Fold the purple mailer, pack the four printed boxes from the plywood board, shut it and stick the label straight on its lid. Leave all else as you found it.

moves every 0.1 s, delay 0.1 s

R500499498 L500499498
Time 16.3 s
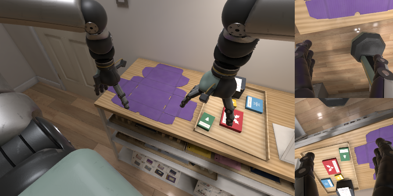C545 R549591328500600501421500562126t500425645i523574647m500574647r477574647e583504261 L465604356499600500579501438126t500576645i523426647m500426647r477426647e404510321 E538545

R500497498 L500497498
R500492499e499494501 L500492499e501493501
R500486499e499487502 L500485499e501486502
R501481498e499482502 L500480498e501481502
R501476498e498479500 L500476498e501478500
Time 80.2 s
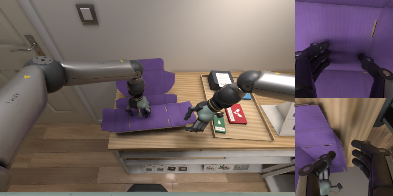C553 R550655332453588496509500400035t500473645i523524647m500525647r477525646e632559287 L487673355499600500401499490061t500540645i523462646m500461646r477462647e432569321 E500553

R493527505t500508498i500496499m500495499r500496499 Lm500499501
R493528510500499500500t500501500i500499500m500499500r500500501 Lt500501500
R495522515500499500500r500499500e484508519
R498511522i500501500m500501500
R499502529i500501500
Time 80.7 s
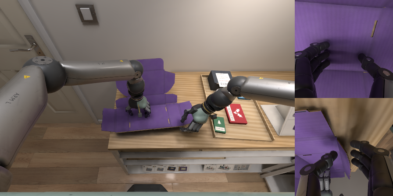C553 R547666336453588494511500401028t500477644i523522646m500522647r477524647e626563293 L487673355500600500401500490061t500540645i523462646m500461647r477462647e431569321 E500553

R494497531501500499500r500499500 Lm500500501
R486496528500500497500
R477496521500500495500r500497500
R471496513500500493500r500496499
R468498503500500492500r500495499
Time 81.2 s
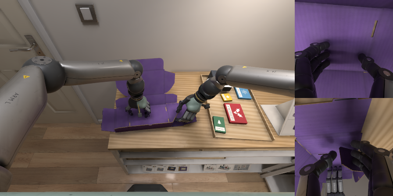C553 R542666350456590494512499401030t500476645i523523646m500523647r477526647e615563303 L487673355500600500401500490061t500540645i523462646m500461647r477462647e431569321 E500553

R468501494499500492500
R473503489498500491500 Lm500500501
R481501490498500490500
R495485501 Lt500500501m500501501
R509469513 Li500500501
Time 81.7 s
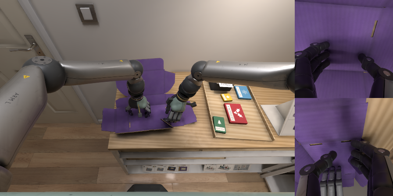C553 R528666348469595492512496401030t500476645i523523646m500523647r477521646e601563313 L488673355500600500401500490061t500540645i523462646m500461647r477462647e432569321 E500553

R519467521500500502500r500501500e507478499
R524474526500500504500r500502500
R530483532501500508500 Lt500501500m500502500r500495500
R533491535502500510500 Lt500500499
R533497536502501511500 Lr500496500
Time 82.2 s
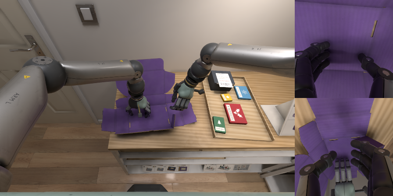C553 R538652360466594493512496401030t500476645i523523646m500523647r477522646e605554311 L488673355500600500401500490061t500540645i523463647m500461647r477460647e432569321 E500553

R527501536501501510500
R512507535501500506500 Lt500499500r500497500
R499512534
R490518524 Li500498501r500498501
R487521512 Lr500499501
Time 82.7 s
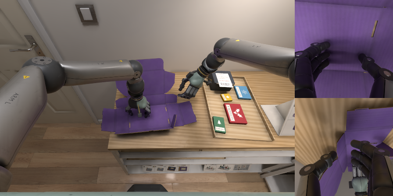C553 R548654380453588494512500401030t500476645i523523646m500523647r477523646e598559315 L487673355500600500401500490061t500541644i523463647m500462646r477460646e431569320 E500553

R488525500500501500500 Li500498500r500500501
R488525494 Lm500502500
R490521487 Lt500498501r500501501
R492513481501500500500 Li500497501
R497504474 Lr500502501
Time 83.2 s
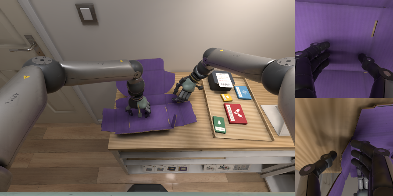C553 R542667380453588494511499401030t500475645i523523646m500523647r477523646e591567317 L488673355500600500401500490061t500541645i523463646m500462646r477459647e431569320 E500553

R499497469
R493492469 Lm500502501r500503501
R485491471500500499500
R475492478502500496500t500501500 Lr500504501
R469494484505500492500 Lt500497500i500496500
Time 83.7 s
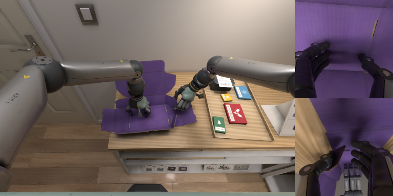C553 R538666365454589496511501401031t500474645i523523646m500523647r477523646e605566310 L487673355500600500401500490060t500541645i523463647m500462647r477460647e431569321 E500553

R466497492507500491500e485494510
R466500498508500491500t500502500 Li500496500m500501500r500504500
R469502502509500490500 Lr500505500
R478501502509501490500 Li500501500
R492484497506501494500 Lt500496500r500506500
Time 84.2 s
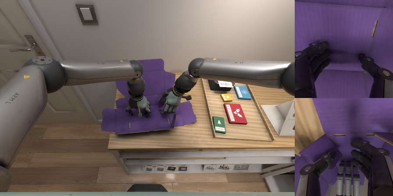C553 R522665361469595508511512401029t500476645i523523646m500523647r477523646e598564314 L488673355500600500401500490060t500541645i523460647m500462647r477460647e432569321 E500553

R504466491 Li500502500
R512461489501500501500t500499500
R513467488500501503500 Li500503500r500507500
R513480487499503508500
R515493486498504512500t500499500 Li500503500r500507500
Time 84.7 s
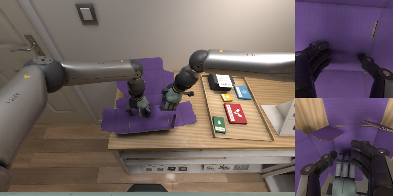C553 R523652358473595515511518402029t500476645i523523646m500523647r477523646e604556312 L488673355500600500401500490060t500541645i523460646m500463647r477460647e432569321 E500553

R516502485499505515500 Lt500495500i500503500m500500501r500508500
R516505486499506516500
R517506485499506516500 Li500504500
R515505486499506515500 Lt500495499m500499500
R508503491500504510500
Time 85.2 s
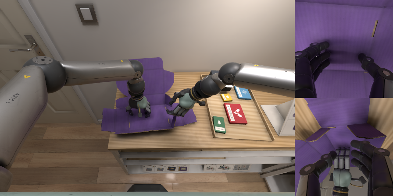C553 R532650350449584517495517402030t500475645i523523646m500523647r477523646e625562294 L488673355500600500400500490060t500540645i523462646m500463647r477461647e432569321 E500553

R502501498 Lr500508499
Re499497502 Lr500507500
Lt500497500i500501501m500498501r500507500
Lm500498501
hold
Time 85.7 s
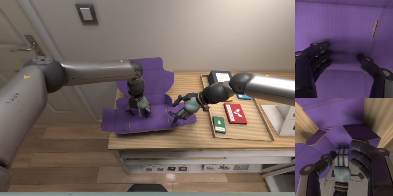C553 R535650348443580519490516402030t500475645i523523646m500523647r477523646e629563289 L488673355500600500400500490058t500538644i523462646m500463646r477464646e432569321 E500553

Lt500499501r500503501
Rt500496501i500504501m500504501r500505501
Rt500476503i500524503m500524503r500525503 Lr500502500
Rt500447497i500548500m500547500r500545500 Li500501500r500501500
Rt500432484i500565488m500565488r500568486 Lt500500501m500497500
Rt500443479i500556481m500556481r500556481 Lr500501500
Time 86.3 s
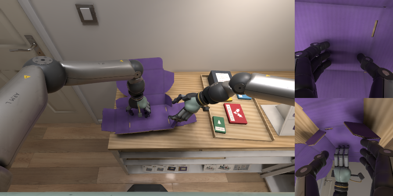C553 R535651348443580519490516402090t500447648i523554650m500554650r477553649e629563289 L488673355500600500400500490057t500538645i523462647m500463647r477465647e432569321 E500553

Rt500463480i500536481m500536481 Lt500501500r500500501
Rt500481486i500518487m500517487r500516488 Lr500499500
Rt500493494 Lt500502500m500497501
Rt500495495
Ri500501499 Lt500503501i500501501r500498501
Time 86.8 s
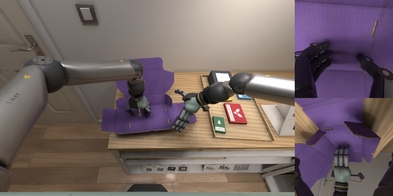C553 R535651348443580519490516402126t500401628i523601630m500601630r477601630e629563289 L487673355500600500400500490058t500538645i523462646m500462646r477464646e432569321 E500553

R499507499
R500520499 Lr500497501
R500527499t500499499 Lt500504501
R498526500500499500500 Lr500496501
R496523500
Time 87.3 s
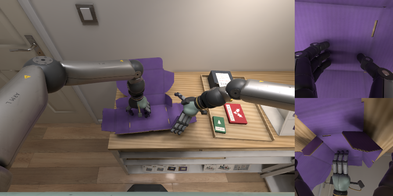C553 R535659347443580518491516402126t500398625i523602629m500600630r477601629e628567290 L487673355500600500400500490058t500538645i523462647m500462647r477464646e432569321 E500553

R496521499500499500500 Lt500505500r500495500
R497516503499499500500 Lm500496500
R496505510498498500500 Lt500506500r500494500
R497500514496497500500 Lm500496501r500495501
R497501514493496500500 Lr500496501
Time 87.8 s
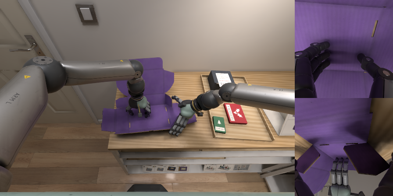C553 R533667350442580514494513401126t500398625i523602629m500600630r477601629e623571293 L487673355500600500400500490059t500539645i523462647m500462646r477462646e432569321 E500553

R498504512491496500500 Lt500506501i500500501
R498507511489496500500
R497510509489495499500
R496510507491492499500
R496509504493489499500 Lt500504500r500498500
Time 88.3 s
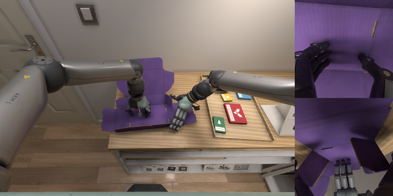C553 R531670355441581493503494400126t500398625i523602629m500600630r477603628e612572304 L488673355500600500401500490062t500541645i523462647m500461647r477461647e432569321 E500553

R494507502496488499500 Li500501500
R494504501498490500500 Li500501500m500498501r500498501
R496501500500495500500 Lt500503501i500499500
Lt500502501i500499500r500498501
hold
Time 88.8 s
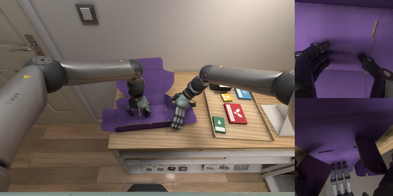C553 R530672355444580479518488402126t500398625i523602629m500600630r477602629e599572312 L488673355500600500401500490062t500541645i523462647m500462647r477462647e432569321 E500553

Rr500501499 Lm500498500
R499500500 Lt500502500
R499499499t500503504i500496503m500496503r500501500
R499496498502499500500t500505505i500494504m500494504r500500501 Lt500501500
R499495498t500501501r500499501
R499494497502499500500t500500499i500495503m500495502
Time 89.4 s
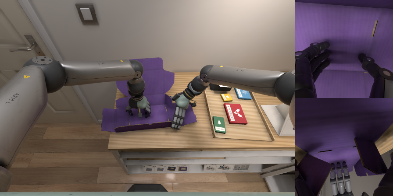C553 R530672355444580480519489402126t500398626i523599631m500598632r477604627e601571311 L488673355500600500401500490062t500541645i523462646m500461646r477461647e432569321 E500553

R498494497503499500500i500495503m500496502 Lr500499501
R498494498503499501500t500508506i500498501m500499500r500498501
R499494499502499501500t500512509i500498502m500499502r500495504 Lt500500501m500499501
R499493500503499500500t500512509i500498502m500498502
R498495500t500509506i500497502m500497502r500495504
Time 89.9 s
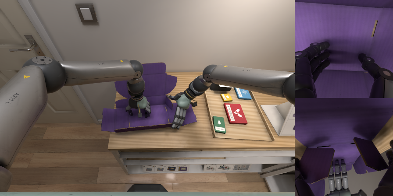C553 R530669354443580483519493402126t500403629i523594634m500593634r477601630e604570310 L487673355500600500401500490062t500541645i523462646m500461646r477461647e431569321 E500553

Rt500506504i500496502m500496502r500494504
Rt500506504i500495502m500495502r500492505
Rt500507505i500494503m500494503r500491506 Lr500500501
Rt500508505i500495502r500492505 Lm500500501
R498500499500500500500t500508505i500495502m500495502r500492505 Lt500499500
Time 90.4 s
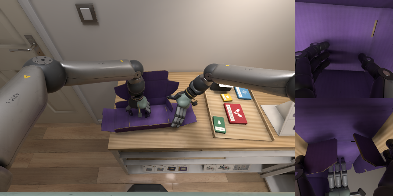C553 R530668355443581484520495402126t500411635i523588638m500587638r477595634e605569309 L487673355499600500401499490061t500540645i523462646m500461647r477461647e432569321 E500553

Rt500506504m500497502r500494504
Rt500501501i500500501m500500501r500495502 Li500500501
Rt500499500i500502500m500502500
Ri500493506m500502499 Lr500501500
Ri500481507r500498501
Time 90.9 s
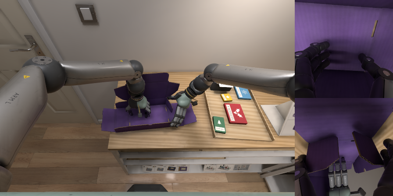C553 R530667355443581484520495402126t500413637i523585639m500584640r477590636e605569309 L487673355500600500401500490061t500540645i523462647m500461647r477461647e431569321 E500553

R499501499i500480508r500499501
Ri500479507
Ri500479504 Lt500498499
Ri500479504 Lm500501500
Ri500479502
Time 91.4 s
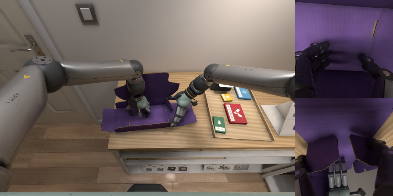C553 R530667355443581484520495402126t500412637i523556650m500585639r477591635e605569309 L488673355500600500400500490061t500540645i523462647m500462647r477461647e432569321 E500553

Ri500479500 Lt500498500r500501500
Ri500479499
hold
hold
Li500499500
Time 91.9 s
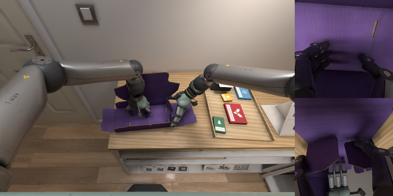C553 R530667355443581484520494402126t500411636i523529650m500585639r477591635e605569309 L488673355500600500400500490061t500540644i523462647m500462647r477462646e431569321 E500553

Lt500497500r500502500
R499501499 Lt500497501
R498503497
R498505496
R498507497i500495497
R498508498500499500500
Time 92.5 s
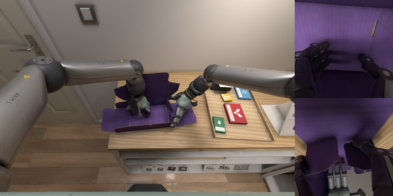C553 R530668354443581484520495402126t500410635i523527650m500585639r477591635e605570309 L488673355500600500400500490061t500540645i523462646m500461646r477461646e432569321 E500553

R498510498i500494497
R499512499i500491496 Lt500497500r500503501
Ri500486495 Lm500502501
R499511499i500481495 Li500500501
hold
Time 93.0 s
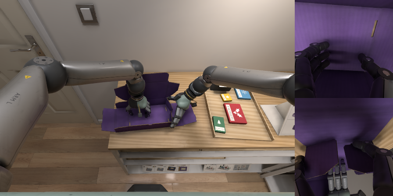C553 R530670355442580484520494402126t500409635i523526646m500585639r477593634e604571310 L488673356499600500401499490061t500540645i523462646m500461646r477461647e432570321 E500553

hold
Lm500503500
hold
Lr500503500
R499509501
Li500501500
R499509501
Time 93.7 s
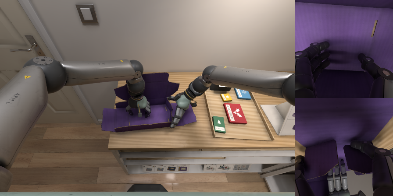C553 R530670355443580483520493402126t500408634i523522645m500585639r477593634e604571311 L487673356500600500400500490061t500540645i523462647m500461647r477462647e432570322 E500553

R498509502
L497506497m500503500r500503500
L497493497
R499509502 L497478496499500501500
R499509501 L499465499500499501500t500501500m500500499r500500499
Ri500500503 L499463500m500498500r500498500e499470504
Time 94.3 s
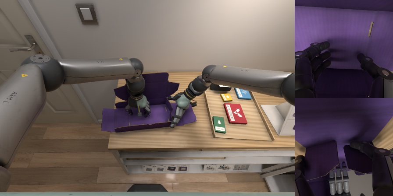C553 R530670355443580482520493402126t500409635i523521644m500585639r477593634e603570310 L487669354499600500401499490056t500538645i523463647m500464647r477464647e431567321 E500553

Ri500497503e497502501 L499463504500499500500i500499500e501463504
Ri500494503e497501501 L499463508e503461502
Ri500491502 L498462512e508460500
Ri500491502 L497464515t500501500e507465499
L497470518e508478499
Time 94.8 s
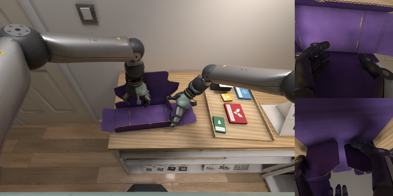C553 R530669355444581482520493402126t500410636i523523646m500585639r477592635e603569311 L487647358499600500401499488059t500539645i523462647m500462647r477462647e431547322 E500553

L497480522
L497491525
L497497525
Ri500497498 L497499516
Ri500496497 L499500503
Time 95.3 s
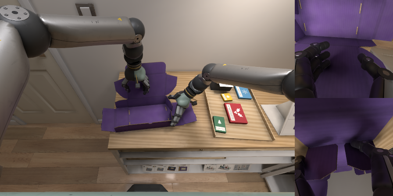C553 R530668356444581482520492402126t500408634i523523648m500585639r477592635e603568311 L486638369499600500401499488059t500539645i523462647m500462647r477462647e436541322 E500553

L501503485
Ri500491497 L502505469500500500500
Ri500488498 L502506462e486499499
Ri500489500 L502505464e490492498
L501503478e498494499
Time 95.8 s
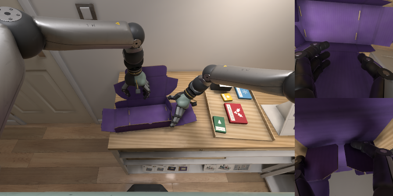C553 R530670355443580483519493402126t500409635i523523644m500585639r477592635e603569310 L487640360499600500401499489059t500539645i523462647m500462647r477462647e431541322 E500553

L500502493e502499500
hold
hold
hold
hold
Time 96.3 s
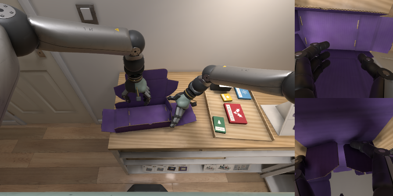C553 R530670355443581483520493402126t500410635i523522645m500585639r477592635e603569311 L487641355499600500401499488059t500539645i523462647m500462647r477462647e430539321 E500553

hold
L499500501
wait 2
L499501500
hold
L496500498501504499500t500496500i500504500m500504500r500504500
L491500495503510498500t500493500i500507500m500507500r500507500
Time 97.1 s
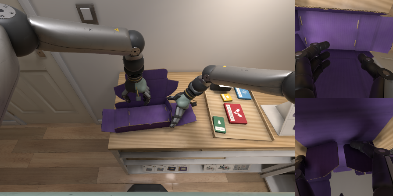C553 R530670355443581483520493402126t500410635i523522645m500585639r477592635e603569311 L487641355499600500401499489059t500539645i523462647m500462647r477462647e430539321 E500553

L486500492504515497500t500490500i500510500m500510500r500510500
R499509501 L485500491504516496500t500488500i500511500m500511500r500511500
L486500492505516496500t500496499i500502499m500502499r500502499
R499510502 L486500492505516496500t500484496i500508498m500508498r500508498
L486501491504517496500t500498500i500502500m500502500r500502500
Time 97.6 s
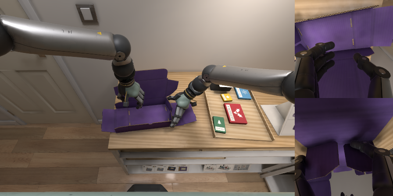C553 R530670355443581483520493402126t500410636i523522645m500585639r477592635e603569311 L481641351505600507401504515038t500529645i523473647m500473647r477473647e417538318 E500553

Ri500498502 L487502491504517496500t500497501i500504501m500504501r500504501
Ri500497503 L488504490504516496500t500495499i500502500m500502500r500502500e475499489
Ri500494503 L489506489504516496500t500482494i500509498m500509498r500509498
R499510499i500491502 L489506489504516496500t500499500i500501500m500501500r500501500
Ri500491502 L489506489505516496500t500505502
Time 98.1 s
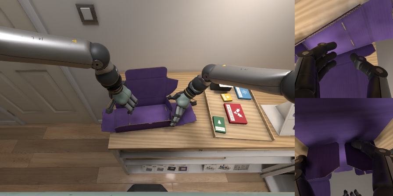C553 R530669356444581483520493402126t500411636i523524647m500585639r477591635e603569311 L475642346515598512411508545024t500519643i523478646m500478646r477478646e403537313 E500553

Ri500490501 L489507488505517496500t500510503
L489507488504517496500
L490507489504516496500
L490507489505516496500e481505486
L489508488505516496500e479507484
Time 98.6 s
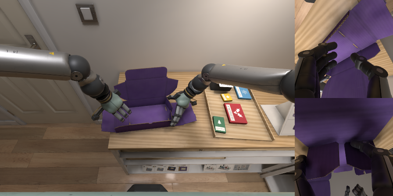C553 R530669356444581482520492402126t500411636i523523648m500585639r477591636e602569312 L469646339526595514431509571028t500524645i523477646m500478646r477478647e390541305 E500553

L489507489504516496500e477514482
L489507489504517496500e478518481
L489507490505517496500e481511482
L490507490505516496500e484510483
L490507489504516496500e484514482
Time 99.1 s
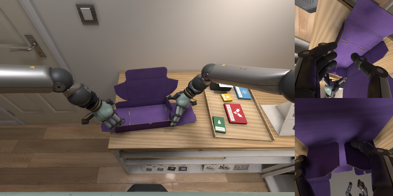C553 R530669356444581482520492402126t500411636i523523648m500585639r477591636e602569312 L464650333537592512457506590029t500524645i523477646m500478646r477478647e379547295 E500553

L490507488504517496500e485514482
L490507489505517496500
L495514493504512497500
L502525500502506499500
L506530508
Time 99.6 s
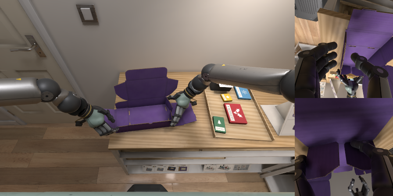C553 R530669356444581482520492402126t500411636i523523648m500585639r477591636e602569312 L459656327546588507485500599029t500524645i523477646m500478646r477478647e372553287 E500553

L505526514
L500518520
L495509526e510502511
L497503531e514498516
Ri500498499 L504500532500499501500
